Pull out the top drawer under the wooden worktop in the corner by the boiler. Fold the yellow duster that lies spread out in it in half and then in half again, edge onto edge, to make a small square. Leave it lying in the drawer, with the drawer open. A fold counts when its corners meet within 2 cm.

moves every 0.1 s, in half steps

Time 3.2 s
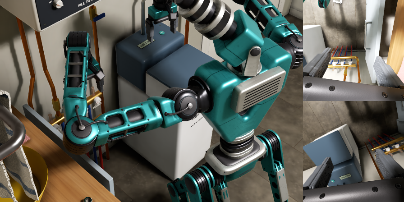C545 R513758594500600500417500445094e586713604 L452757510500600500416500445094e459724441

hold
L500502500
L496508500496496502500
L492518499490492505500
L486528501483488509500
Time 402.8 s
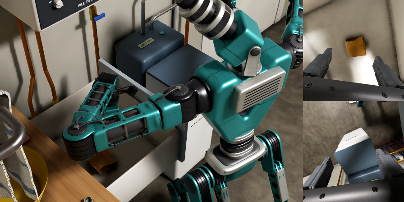C545 R568758603500600500417500445094e640718611 L469799517498600508527508404090e458732441

hold
hold
hold
hold
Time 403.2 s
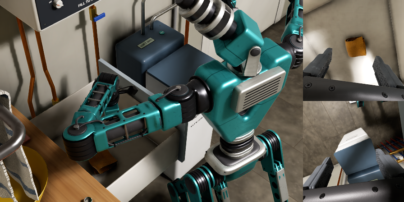C545 R568758603500600500417500445094e640718611 L469799517498600508527508404090e458732441

hold
hold
hold
hold
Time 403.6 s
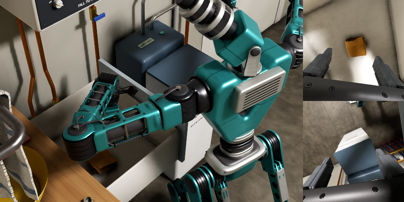C545 R568758603500600500417500445094e640718611 L469799517498600508527508404090e458732441

done
